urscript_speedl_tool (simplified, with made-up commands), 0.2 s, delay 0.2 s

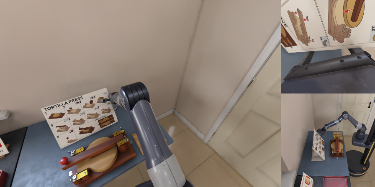R -236 634 685, -36 75 56, -40 -67 63, 105. Base. Camera 1566, 0 61 79, 100 0 0

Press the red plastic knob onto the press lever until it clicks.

speedl(in_tool([0.157, -0.005, -0.001, 0.00, 0.00, 0.00]), a=5)
rq_move(11)
set_base([0.000, 0.000, 0.00])
